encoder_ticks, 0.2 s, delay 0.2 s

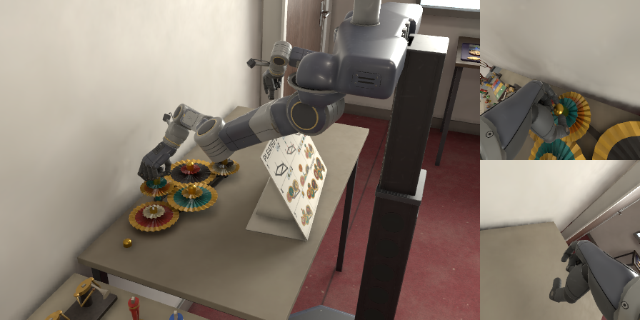R joints 86 59 -85 102 27 -86 67, 438 -479 1001, -1 1 -100, 53 -85 -1, 22, tips 17 21 106, 17 73 107, 7 43 74, -10 40 66, -21 39 60. L joints -11 62 -70 32 21 -82 103, 629 50 881, 0 0 -100, -60 -80 0, 13, tips 17 -27 106, 17 -66 107, 6 -43 73, -10 -40 65, -21 -39 59. Torso joints 682. Base. Camera -148 1166 1735, 34 -79 -50, -92 -40 0
3024,2722,1085,3203,2351,1064,2813,22,17,21,106,17,73,107,7,43,74,-10,40,66,-21,39,60,1922,2749,1251,2411,2290,1119,3219,13,17,-27,106,17,-66,107,6,-43,73,-10,-40,65,-21,-39,59,682,0,0,2048

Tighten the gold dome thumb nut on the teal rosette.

3023,2720,1083,3202,2349,1065,2814,22,17,21,106,17,73,107,7,44,73,-10,40,66,-21,39,60,2097,2710,1147,2628,2291,1258,2992,0,17,-34,104,19,-57,104,6,-43,68,-10,-40,60,-20,-40,54,683,0,0,2048
